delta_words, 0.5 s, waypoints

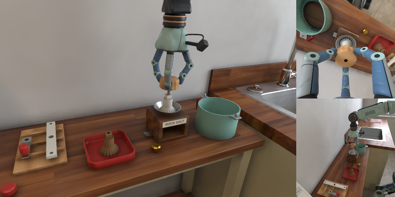R 69 208 576, 0 100 0, -95 0 -30, 49, tips 0 -32 146, 29 17 146, -28 16 146. Base. Camera 381, 1 42 91, 100 -3 0

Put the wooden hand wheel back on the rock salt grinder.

R down 12 tipaway 0 close 15t500516494i481487492m518487492 B500500500
